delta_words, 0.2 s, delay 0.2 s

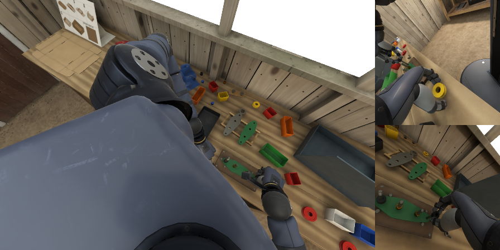R 313 654 40, 0 100 0, 67 0 74, 12, tips 15 35 124, 24 61 125, 6 62 125, -10 43 56, -22 42 51. L 75 722 140, 0 100 0, -61 0 79, 50, tips 15 -14 125, 24 -79 125, 6 -79 126, -10 -40 66, -21 -40 59. Base. Head 62 66. Camera 1588, 0 91 41, 100 0 0

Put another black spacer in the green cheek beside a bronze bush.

R left 1 down 41 away 1 close 12t501514496i499492498m500493497r500500500l501499501 L right 0 tipaway 0 close 1t500500500i500501500l500500499 B500500500
